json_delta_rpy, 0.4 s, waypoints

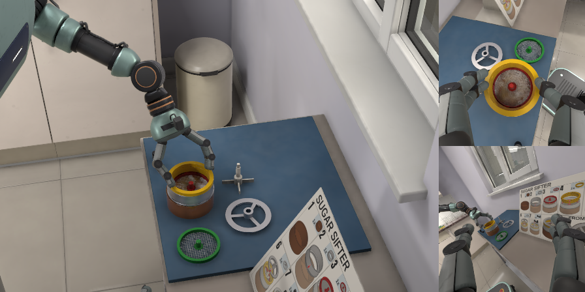R 449 -190 246, 34 94 -7, 88 -34 -34, 126, tips 0 -75 146, 12 74 147, -12 74 147. L 352 287 112, 47 -44 -76, -76 -64 -11, 78, tips 0 48 145, 12 -47 147, -12 -48 146. Camera 648 -854 1266, -14 72 -67, 98 19 0

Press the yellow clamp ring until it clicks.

{"right": {"position": {"x": 0.2, "y": 0.1, "z": -0.1}}, "left": {"position": {"x": -1.9, "y": 1.1, "z": -16.7}, "rotation": {"roll": -0.1, "pitch": 0.8, "yaw": 0.0}, "grip": 0.63, "thumb": {"thumb_x": 0.0, "thumb_y": 0.7, "thumb_z": 0.1}, "index": {"index_x": 0.0, "index_y": -0.5, "index_z": -0.1}, "middle": {"middle_x": 0.0, "middle_y": 0.5, "middle_z": 0.8}}}
